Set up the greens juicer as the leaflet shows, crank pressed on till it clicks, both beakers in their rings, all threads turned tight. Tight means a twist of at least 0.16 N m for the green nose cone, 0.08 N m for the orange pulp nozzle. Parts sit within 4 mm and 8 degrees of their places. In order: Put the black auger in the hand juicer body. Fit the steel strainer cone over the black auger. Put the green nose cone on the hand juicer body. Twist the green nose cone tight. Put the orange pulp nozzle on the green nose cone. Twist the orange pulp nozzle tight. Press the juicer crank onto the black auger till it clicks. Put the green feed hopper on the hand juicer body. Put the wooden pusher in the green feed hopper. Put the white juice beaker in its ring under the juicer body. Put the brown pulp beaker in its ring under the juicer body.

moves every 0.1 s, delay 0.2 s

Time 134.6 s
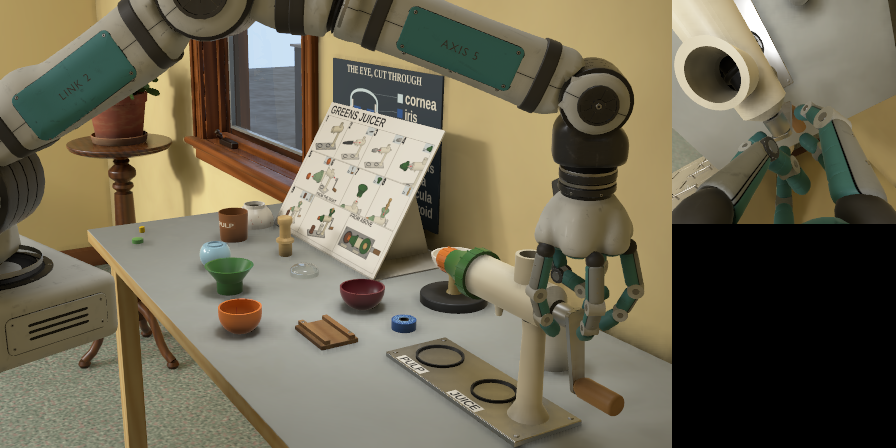C516 R569592470505599509559505419040t500528600i532490651m518522646r484523647l470489651e468503474

Ri498501497l503502497
Ri498501497
hold
hold
Rl499500500
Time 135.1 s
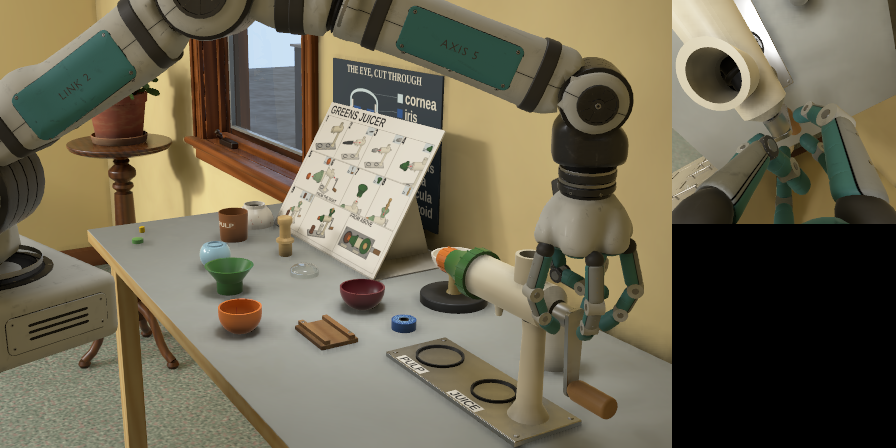C516 R569592470505599509559505419041t500528600i530490648m517523647r483523647l471490647e468503474

R498498500
hold
hold
hold
hold
R496499504
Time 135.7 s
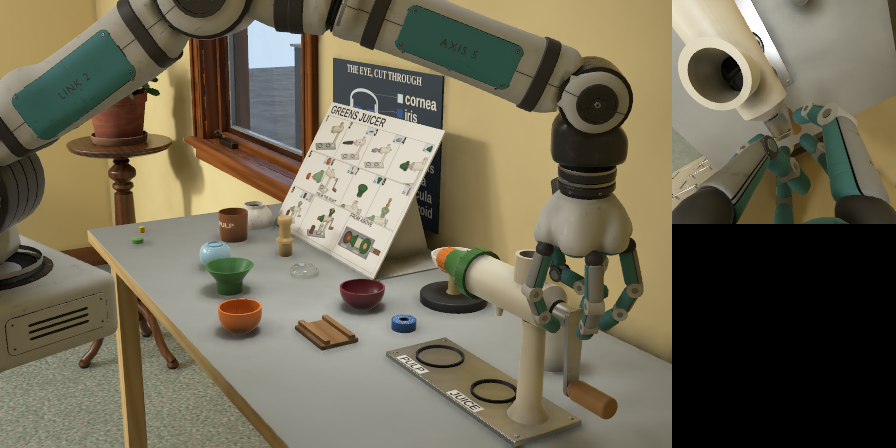C516 R569591470505599509559505419041t500528600i529491647m517523647r483523647l471491647e467503474

R495499507
R496498505
R497498502
R498499500
hold
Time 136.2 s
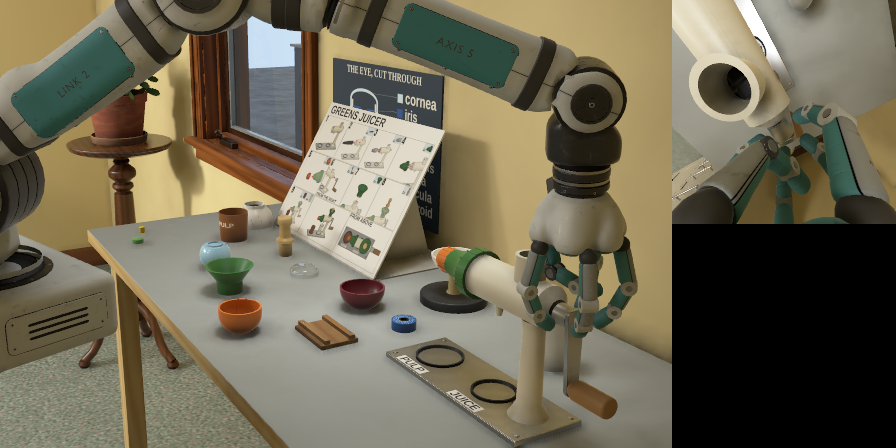C516 R568592472505599509559505419041t500528600i529491647m517523647r483523647l471491647e467502475

R499497500
R498489499
R497480498
R497473497
R497471498
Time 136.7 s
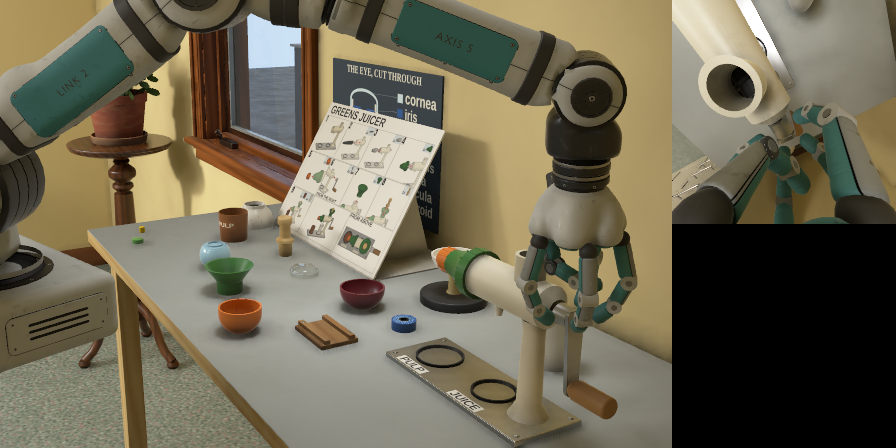C516 R567589472505599509559505419041t500528600i529491647m517523647r483523647l471491647e466501475

R498474498
R498481498
R498490499
R498496500
hold
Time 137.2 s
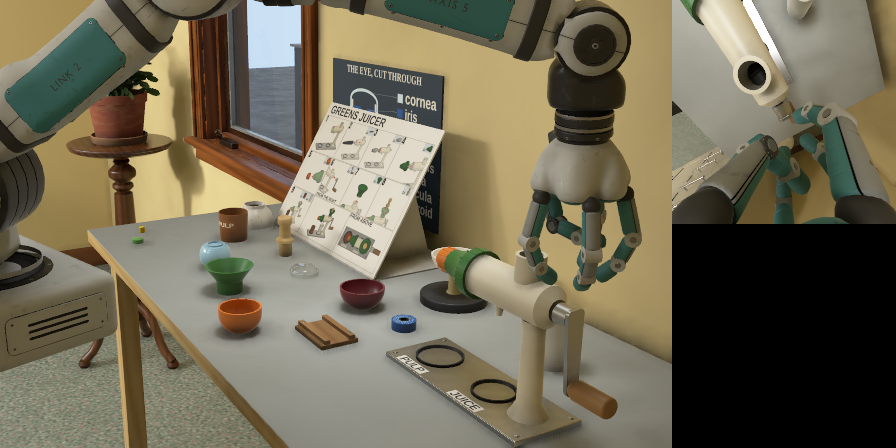C516 R567577471505599509559504419041t500528600i529491647m517523647r483523647l471491647e464498475

hold
R490493501496502499500t500474533i493502500m496496500r503496500l507502500
R479486502492504497500t500451544i496501500m499499500r501499500l504501500
R467479508489505495500t500449538i501500500m501502500r498502500l499500500
R458479514487504494500t500465517i506498500m504506500r496506500l494498500
R454483523488501495500t500479506
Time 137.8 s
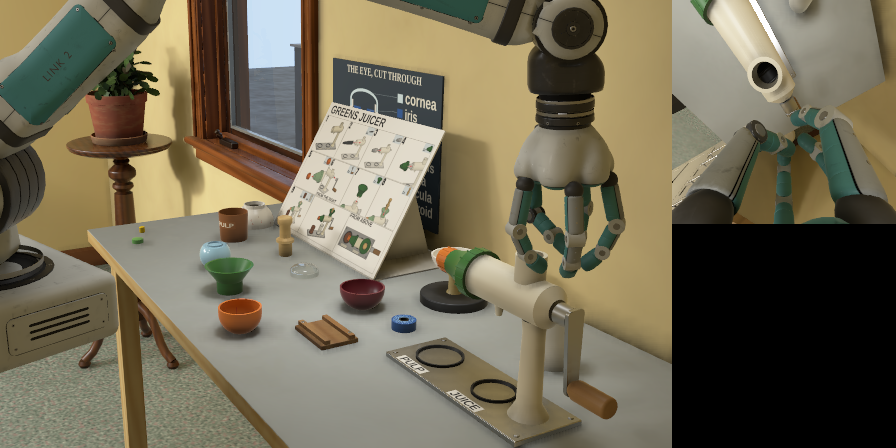C516 R561573471508600501556497417021t500497636i525492647m515521647r485521647l475492647e458492476

R454488529490498496500
R455494532493496497500t500494501m501501500
R456498534494494498500
R457502535495492499500
R458505536496492499500
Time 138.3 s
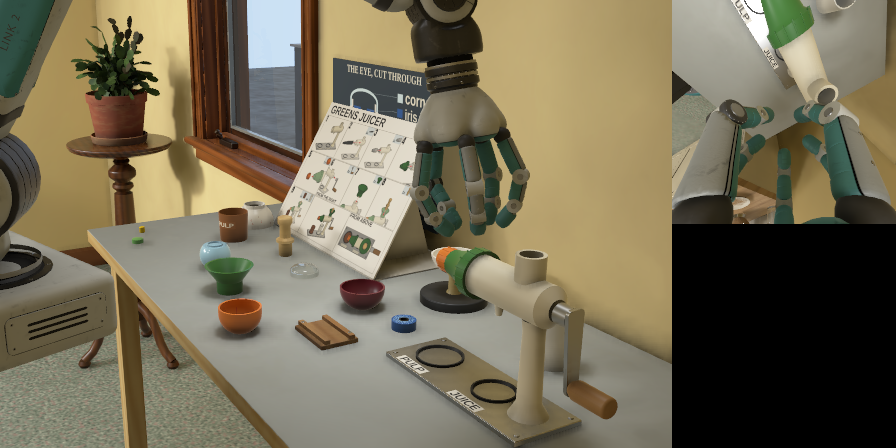C516 R537567484518597484556476421050t500467647i531490647m519527647r481527647l469490647e432475484

R458507536496491499500
R459509536496490500500
R460511536497489500500
R460512535497488500500
R461513535496487499500
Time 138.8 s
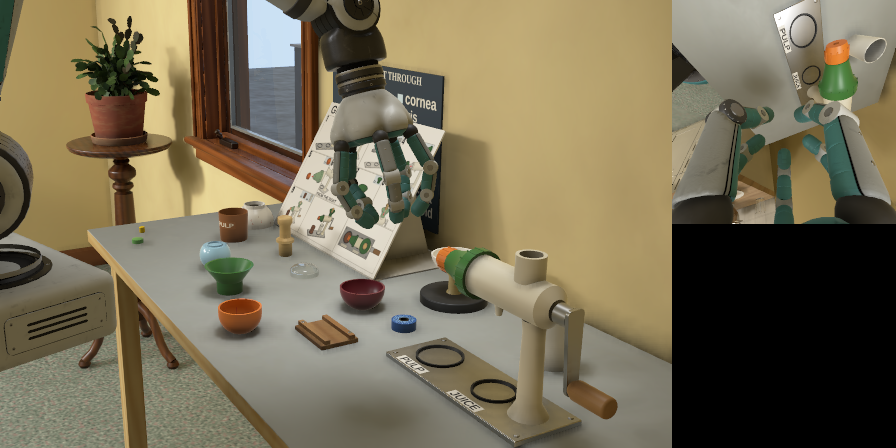C516 R515571504524595479568468434050t500467646i531490647m519527647r481527647l468490647e414470486

R462515536496486499500
R462517536496485499500
R463517536496485499500
R464518536496484498500
R465519537496483497500
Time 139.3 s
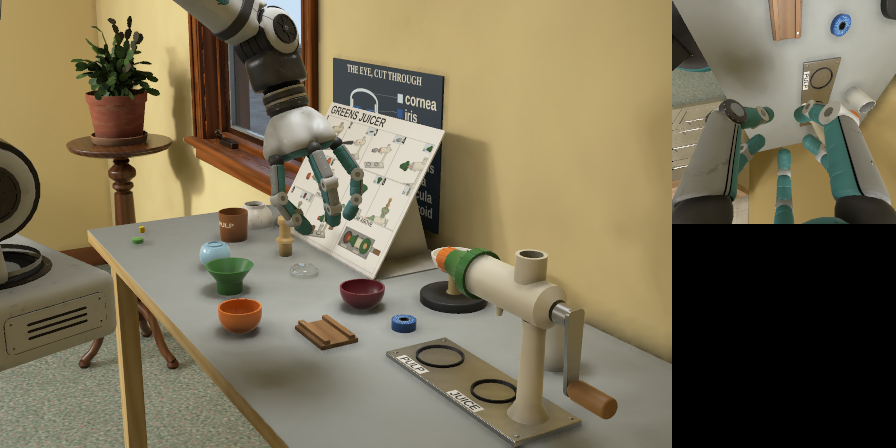C516 R494579523532592478581461457050t500467646i531490647m519527647r481527647l468490647e404469485

R466520537496483496500
R467520538497483496500
R468520538498483496500
R469520539499482495500
R470520539500482495500
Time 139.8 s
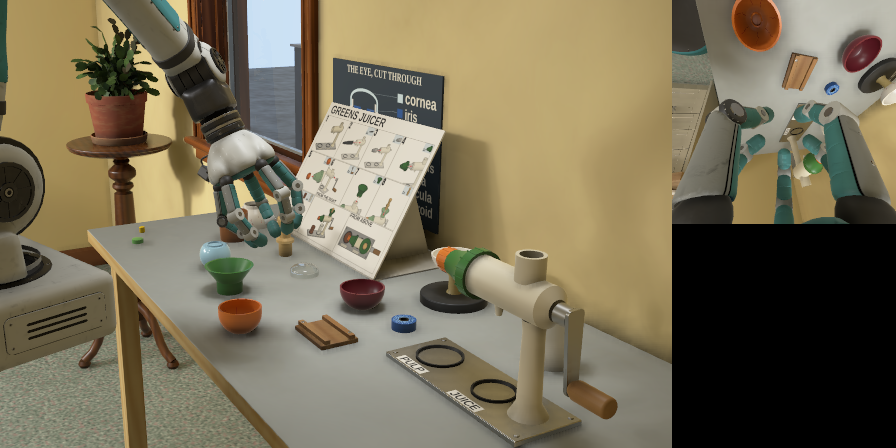C516 R475589544545588483587453487050t500467646i531490647m519527647r481527647l468490647e403469489

R470519540501483496500
R469518539502484496500
R469518539503484496500
R468518537504484497500
R467518536504485498500
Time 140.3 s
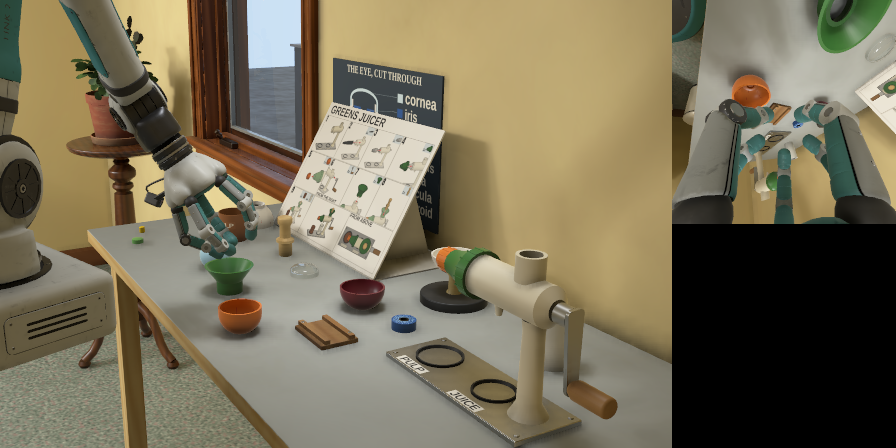C516 R458600566556583499582444514050t500467646i531490647m519527647r481527647l468490647e404471501

R467517534505486499500
R468516532505486500500
R474513525504489500500
R482509517503492500500
R491504509
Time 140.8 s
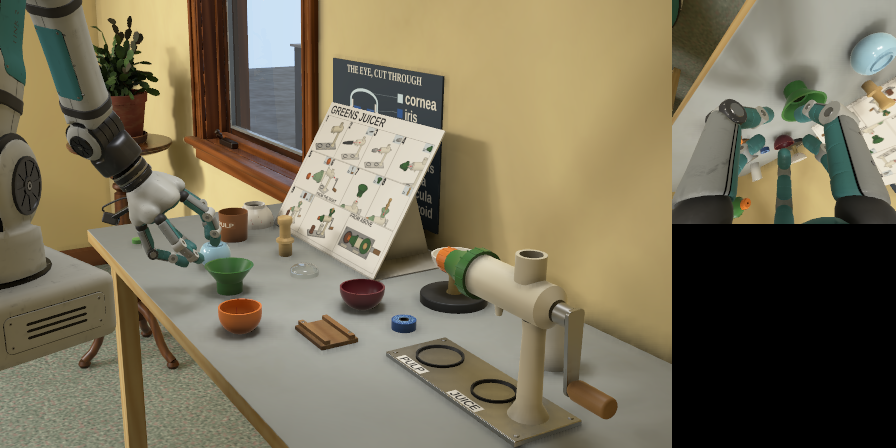C516 R440610586556580520574440531050t500467646i531490647m519527647r481527647l468490647e401475514

hold
hold
hold
hold
hold
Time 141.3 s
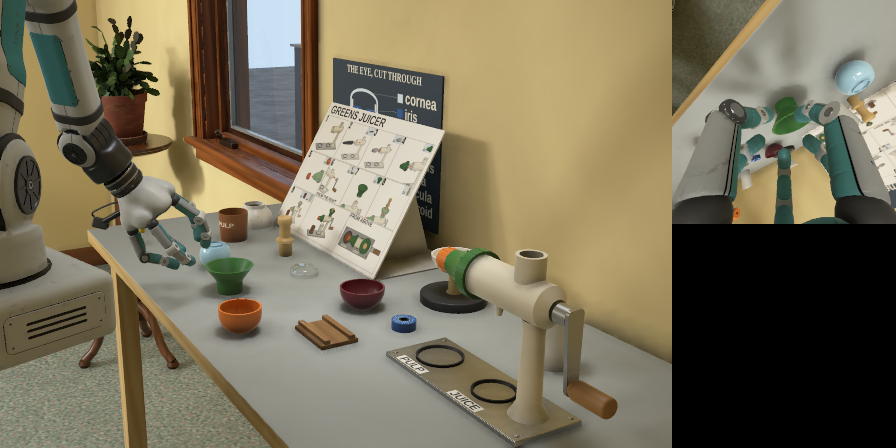C516 R436611589555580525572440533050t500467646i531490647m519527647r481527647l468490647e399476518

R502499498
hold
R502499498
hold
hold
R505507501501499500500t500501500i499500500m499499500r501499500l502500500
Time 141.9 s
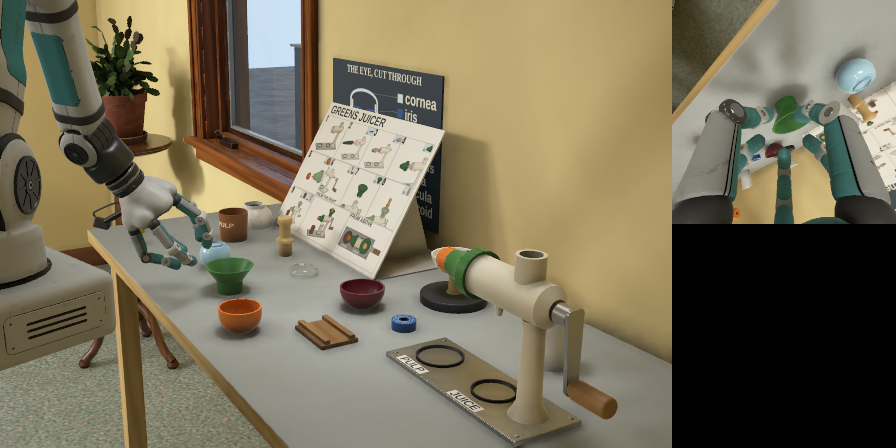C516 R437611589555580525572440533050t500467646i531490647m519527647r481527647l468490647e400476518

R510516503t500504500i495502500m497496500r503496500l505502500
R513520505t500505500r503495500l505502500
R514520505t500505500i495502500m497496500r503495500l505502500
R513517504t500503499i495501498m497496498r503496498l505502498
R510513503t500512495i483505492m490486492r510486492l517505492
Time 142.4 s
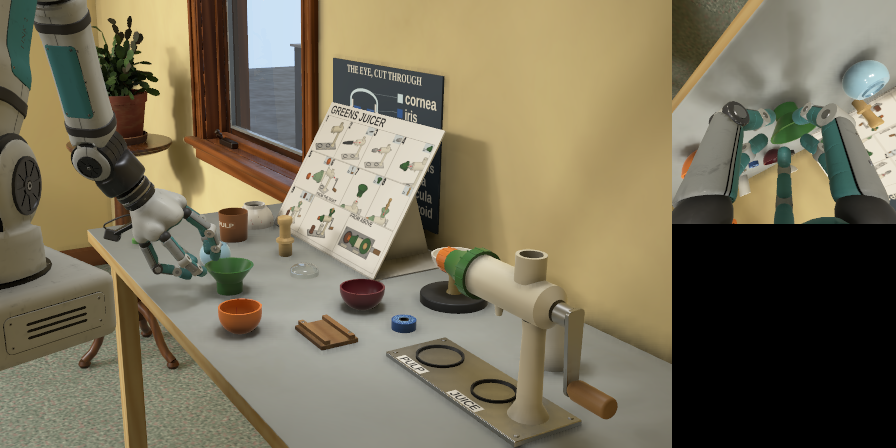C516 R440617591555580525572439533043t500470646i528491647m517524647r483524647l472491647e402479523

R506507501t500501500i499500500m500499500r501499500l502500500
Rt500506497i491503496m495492496r506492496l509503496
Rt500495503i507498504m504506504r495506504l492498504
hold
hold
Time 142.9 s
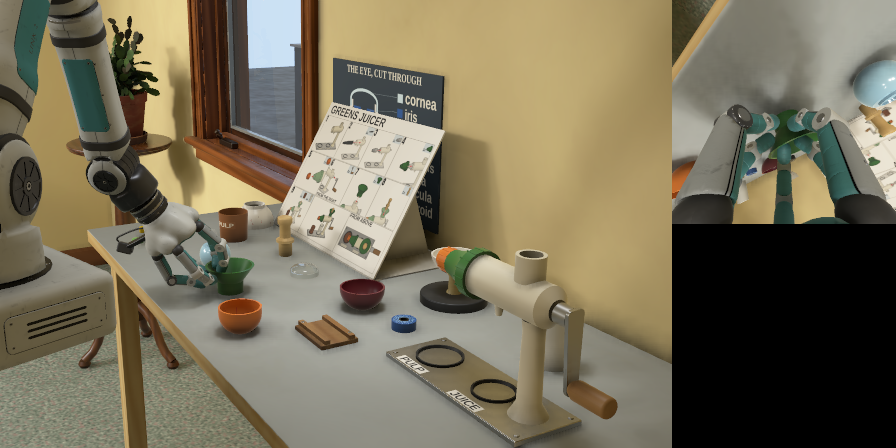C516 R445623593555580526572439533024t500478644i518494643m512515643r489515643l482494644e404483530

Rt500500501i501500501m501501501r500501501l500500501
Rt500504500i496501500m498497500r503497500l504501500
Rt500505500r503496500l505501500
Rt500505500i495502500m497496500r503496500l505501500
Rt500505500i495502500m498497500r503496500l505501500
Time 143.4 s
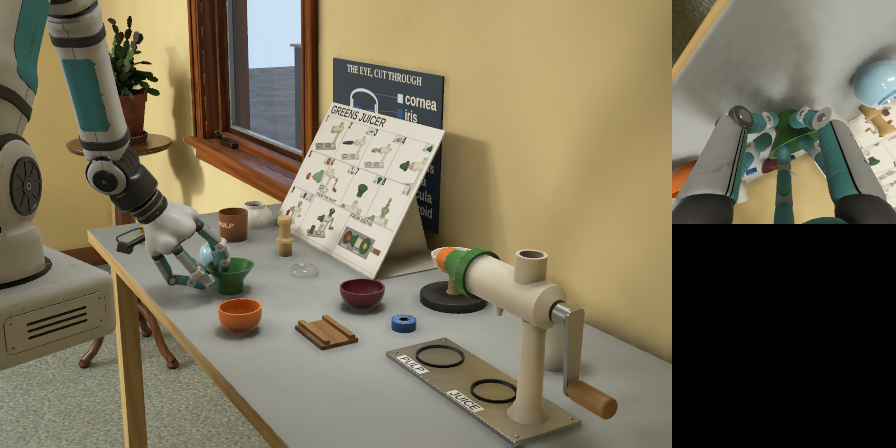C516 R445623593555580526572439533030t500477647i522493647m514519646r487519647l478493647e404483530

Rt500505500m498496500r503496500l505502500
Rt500505500i495502500m497496500r503496500l505502500
Rt500505500i495502500r503496500l505502500
Rt500505500i495502500m497496500r503496500l506502500
Rt500505500i495502500m497496500r503495500l506502500
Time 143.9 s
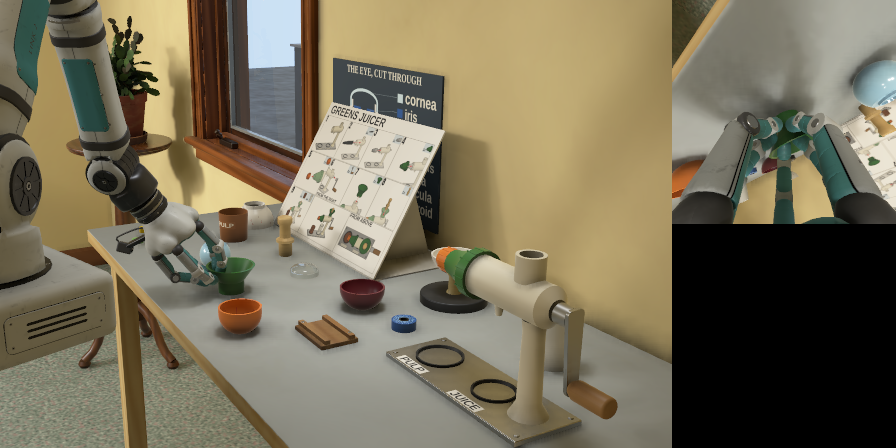C516 R445623593555580526572439533017t500484647i515495647m510514647r491513647l485495647e404483530

Rt500505500i496501500m497496500r500499500l504501500
Rt500506500i499500499m500500499r500499499l501500499
Rt500506499
Rt500503498i495501498m498497498r502496498l505502497
R500497499t500504496i492502496m496493497r504493496l509503496
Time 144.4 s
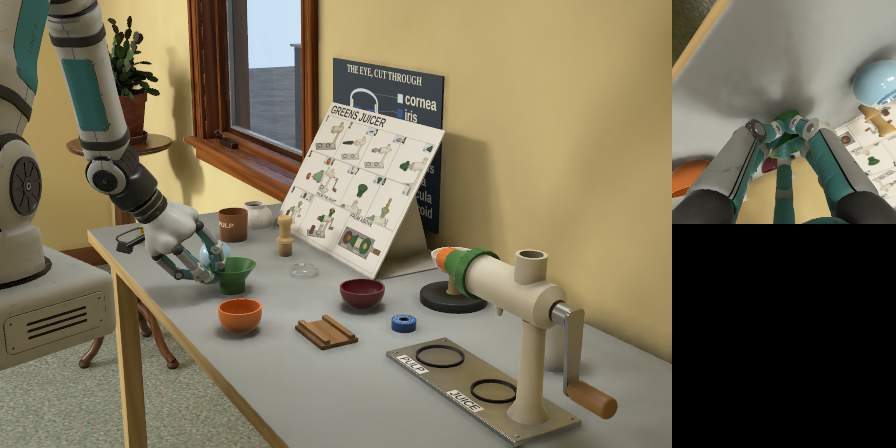C516 R445623593555580526572439533010t500490648i513496648m508512647r492512647l488496648e404483530

R500488499t500504497r504493497
R500478498t500504498
R500474498
R500478498
R500487499
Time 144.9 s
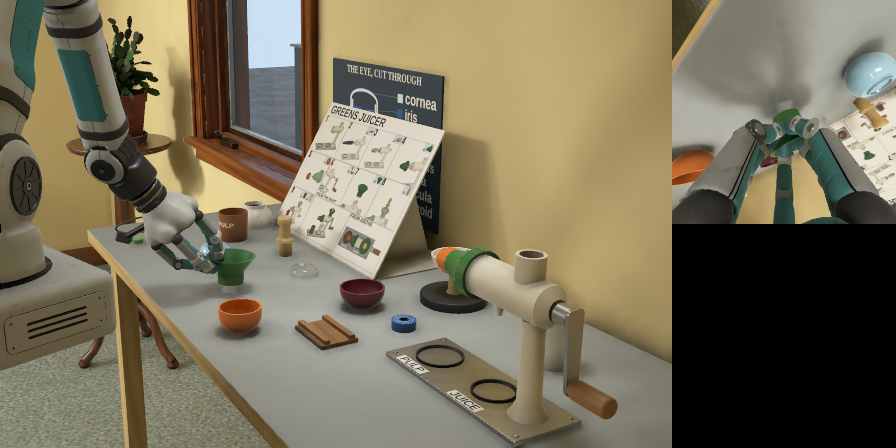C516 R445617593555579526572439533007t500491647i512496647m507510647r493510647l489497648e404481526

hold
hold
hold
hold
R509494490500502500500
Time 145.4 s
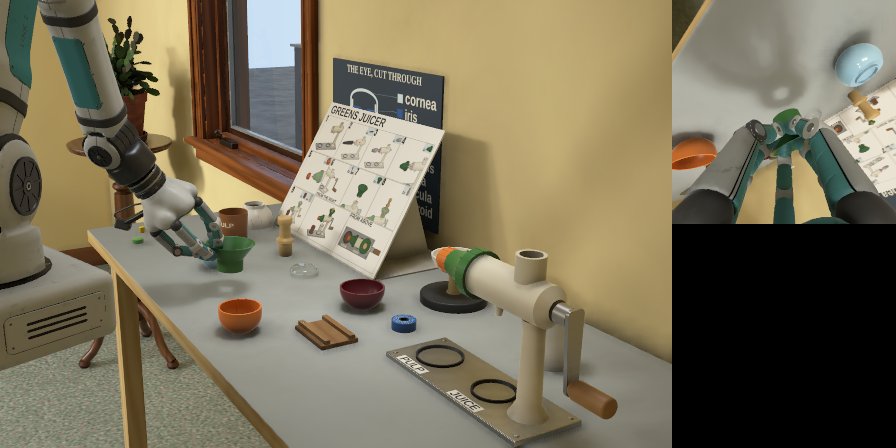C516 R445613593555580526572439533007t500491647i512496647m507510647r493510647l489496648e403478521

R520488480500503500500
R529483471500505500500l507503496
R534481466500506500500
R536479464500506500500i493503497
R536479464499506500500t500503498
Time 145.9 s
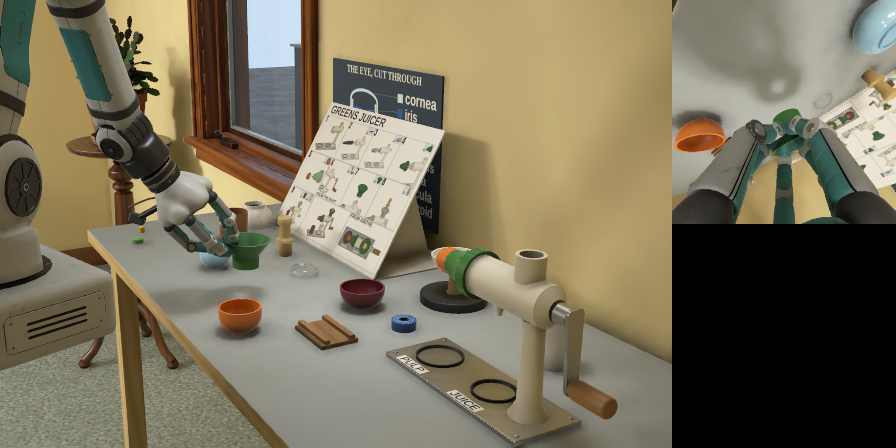C516 R454608584556580522574440529007t500491647i512496647m507510647r493510647l489497648e405475514

R535478464499507500500
R535478464499507499500
R536478463500506499500
R536479463500506500500
R536478463499507500500
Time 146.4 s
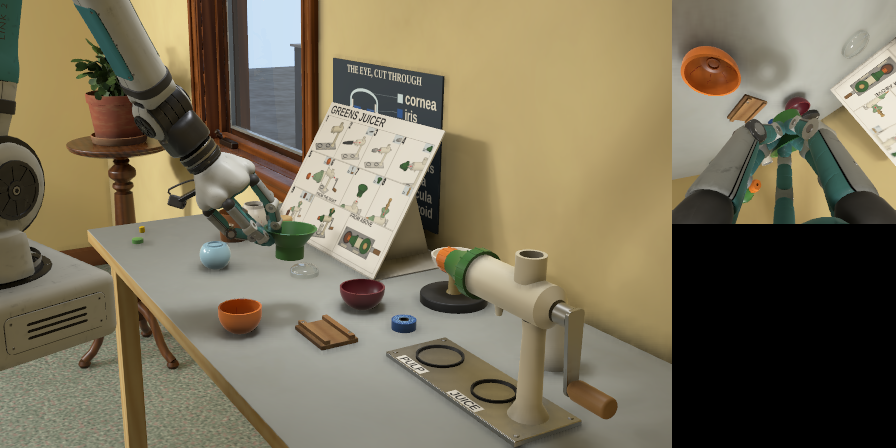C516 R474597565558580515577440521007t500491647i512496648m507510647r493510647l489497648e406470497

R535478464499507499500
R535478464499506499500
R535479463500506499500
R535479463500507499500
R535479463499507499500
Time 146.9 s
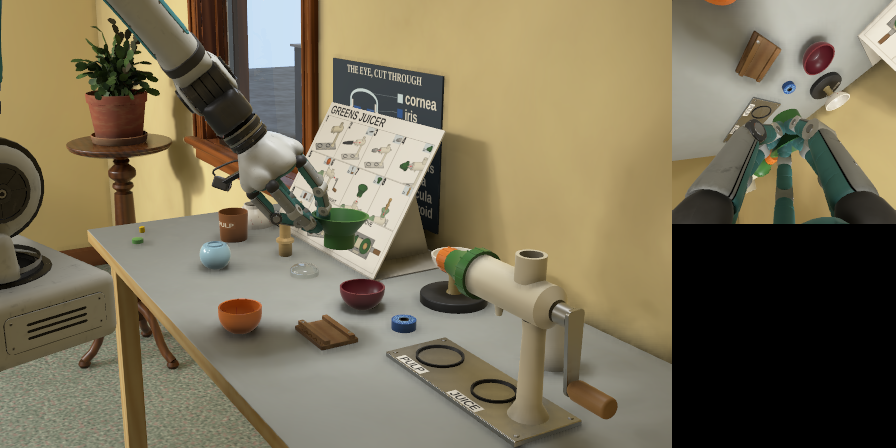C516 R492586548559580509579440514007t500491647i512496648m507510647r493510647l489497648e403469486

R536480463499506499500
R536480462500506499500
R535481462500507499500
R535482462499507499500
R536483462499507498500
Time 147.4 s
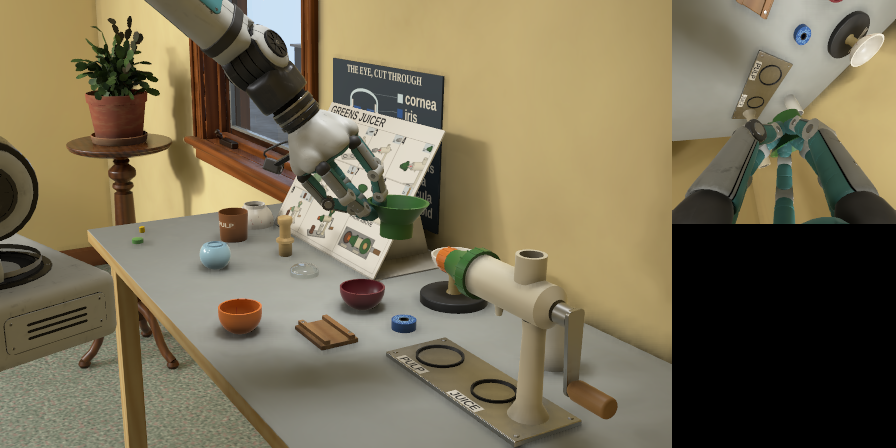C516 R514575526561579501579439503007t500491647i512496648m507510647r493510647l489497648e401468483

R536484461500507498500
R536484461500506499500t500503498
R535486461499506499500
R535487461499507498500l506503496
R534489463500507498500
